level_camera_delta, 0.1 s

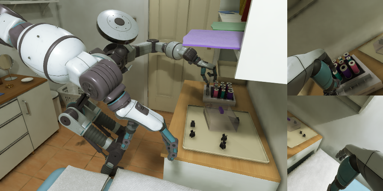R 12 411 455, 0 100 0, 98 0 -20, 119, tips 21 -14 152, 30 130 154, 6 130 155. L 509 574 1382, 27 96 -11, -93 29 24, 17, tips 21 -32 153, 23 -84 155, 9 -54 93. Base. Camera 701, 0 45 89, 100 0 0

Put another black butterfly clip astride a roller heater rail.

R500500500 L492491440502508503499t500500500i500500500m500500499 B500500500
